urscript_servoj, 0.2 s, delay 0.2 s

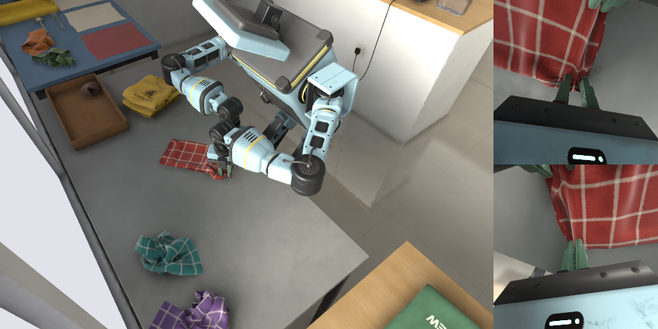R joints 122 2 -93 107 88 -87 61, 366 71 14, 0 1 -100, 68 -73 0, 2. L joints 117 40 -88 117 85 -90 -60, 450 145 14, 1 -1 -100, -68 73 -1, 19. Torso joints 313. Base. Camera 845 805 954, -39 -52 -76, -80 60 0
servoj([2.1336, 0.0393, -1.6295, 1.8596, 1.5318, -1.5100, 1.0682]) # right
rq_move(249) # right
servoj([2.0480, 0.6915, -1.5285, 2.0468, 1.4851, -1.5743, -1.0405]) # left
rq_move(210) # left
set_torso([0.313])
set_base([0.000, 0.000, 0.0000])

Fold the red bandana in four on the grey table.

servoj([2.1375, 0.0355, -1.6253, 1.8562, 1.5399, -1.5181, 1.0691]) # right
rq_move(246) # right
servoj([2.0670, 0.6939, -1.5097, 2.0506, 1.5116, -1.5949, -1.0399]) # left
rq_move(161) # left
